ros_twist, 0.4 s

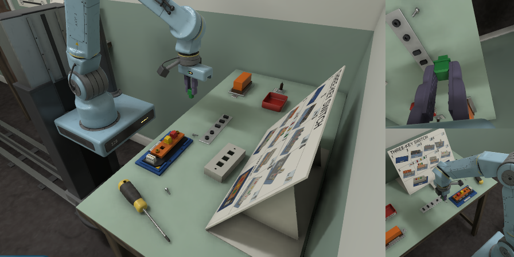R 463 85 139, 0 0 -100, -99 14 0, 15. Camera 856 -500 513, -44 67 -61, 84 54 -2

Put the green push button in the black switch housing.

twist: {linear: {x: 0.016, y: -0.229, z: -0.015}, angular: {x: 0.01, y: 0.00, z: 0.19}}
gripper: {position: 0.011}
